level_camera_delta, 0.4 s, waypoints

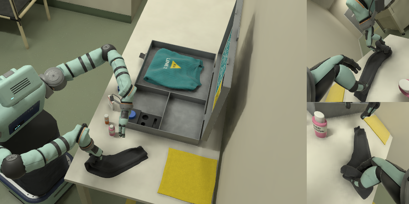R -210 1380 734, -31 95 8, 91 33 -24, 6, tips 13 32 103, 18 50 104, 3 51 104. L -74 1311 836, -1 98 -22, 4 22 98, 35, tips 12 -15 104, 18 -63 106, 3 -63 105. Base. Camera 1426, 5 79 62, 100 -6 0

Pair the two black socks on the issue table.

R513499497506500521494t501509497i500495498m500497499 L500500500500500500500t500500500i500500500m500500500 B500500500
